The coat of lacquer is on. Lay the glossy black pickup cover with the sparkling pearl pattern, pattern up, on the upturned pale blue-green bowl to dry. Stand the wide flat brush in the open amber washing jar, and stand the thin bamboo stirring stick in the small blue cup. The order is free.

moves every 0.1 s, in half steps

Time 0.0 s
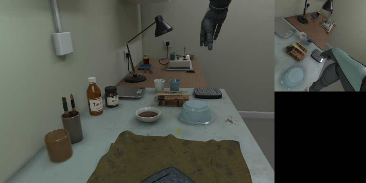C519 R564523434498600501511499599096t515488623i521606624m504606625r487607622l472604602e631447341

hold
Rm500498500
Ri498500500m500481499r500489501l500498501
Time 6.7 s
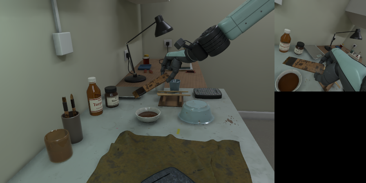C519 R524551438463590522459463584018t515524624i514570625m506545563r490542556l478542551e632457394

R419458437526462483500
R417460437528464483500
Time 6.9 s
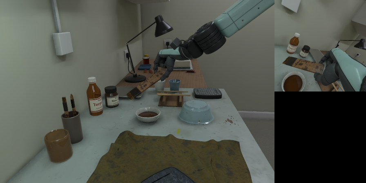C519 R517548433465590525448459575018t515524624i514570625m506545563r490542556l478542551e629456392

R417462437528464483500
R415464436528464483500
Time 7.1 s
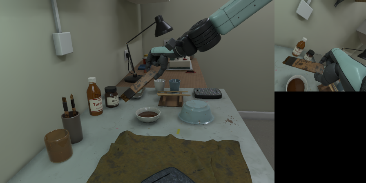C519 R510545428467590529439456566018t515524624i514570625m506545563r490542556l478542551e625456391

R414466438526462483500
R414470438526462483500
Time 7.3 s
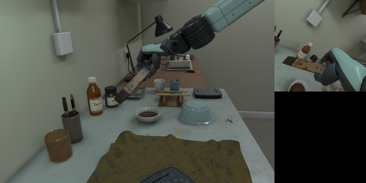C519 R503542422469589533429455555018t515524624i514570625m506545563r490542556l478542551e622456390

R414472440526462483500
R412472440526464483500
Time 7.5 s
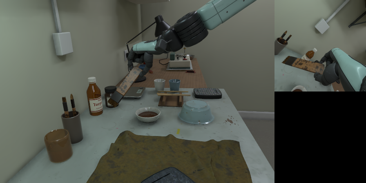C519 R495539418470588536421455543018t515524624i514570625m506545563r490542556l478542551e618456390

R411474442526464483500
R410474440526464483500
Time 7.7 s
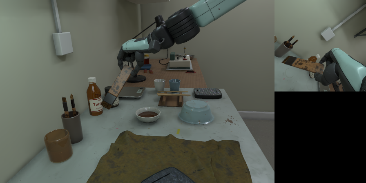C519 R488537413470587540415457531018t515524624i514570625m506545563r490542556l478542551e613457391

R410478442526462483500
R408478441528462483500
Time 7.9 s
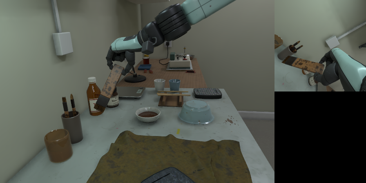C519 R480535408471585543410460518018t515524624i514570625m506545563r490542556l478542551e608459391

R407482445528462483500
R405484445528462483500e430534513
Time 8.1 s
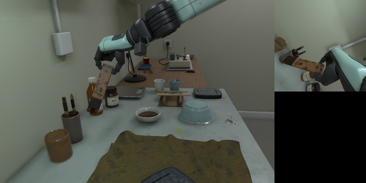C519 R472533403470583547407464504018t515524624i514570625m506545563r490542556l478542551e603461392

R402488446526464483500e426540516
R402490446526464483500e422546515
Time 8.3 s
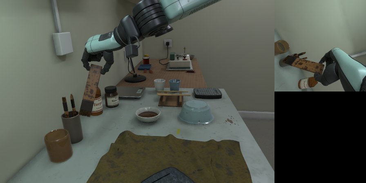C519 R463532399469581550405469492018t515524624i514570625m506545563r490542556l478542551e596464393

R402494448526462483500e418552513
R402498450528462483500e416560512
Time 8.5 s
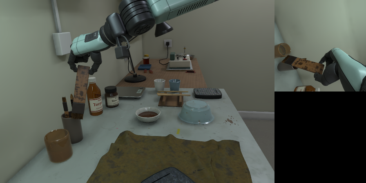C519 R457532395469580552405474483018t515524624i514570625m506545563r490542556l478542551e589469394

R401502452528462483500
R401502452528462483500
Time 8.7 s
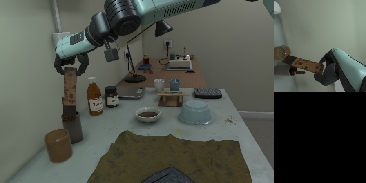C519 R446532390466576555407483467018t515524624i514570625m506545563r490542556l478542551e582474395

R405504455526464483500t500520495i504480494r500501500
R412508460525466485500
